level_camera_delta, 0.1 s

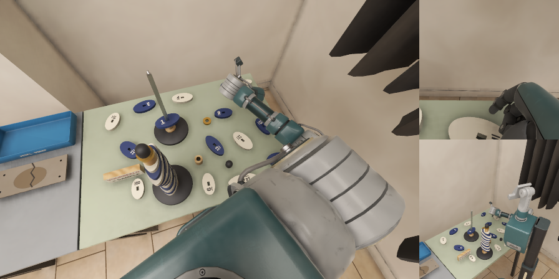R 190 612 528, 4 88 48, 100 0 -8, 47, tips 15 4 124, 15 89 126, 7 44 74, -10 40 66, -22 39 59. Base. Head -34 63. Camera 654, 0 89 45, 100 0 0

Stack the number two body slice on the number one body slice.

R505517504500500500496t500504500i500497500m500500500r500500499l500500500
